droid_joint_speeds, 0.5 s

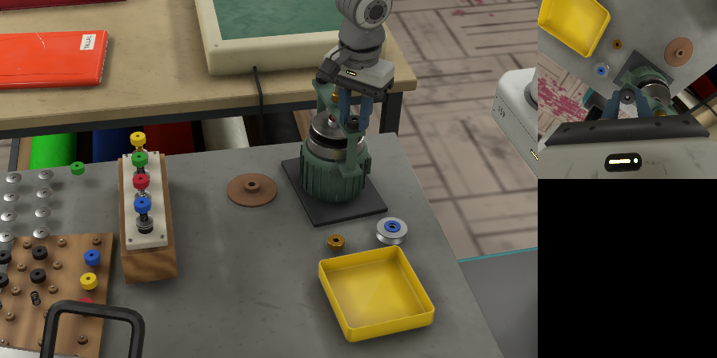R joints -13 21 106 0 52 -32, 544 113 219, 0 0 -100, 70 -71 0, 27. Torso joints 488. Base. Camera 920 1184 1020, -16 -75 -64, -98 21 0

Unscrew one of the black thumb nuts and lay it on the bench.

[0.00, 0.00, 0.01, 0.00, 0.00, -2.17, 1.00, 0.000, 0.000, 0.000, 0.000]
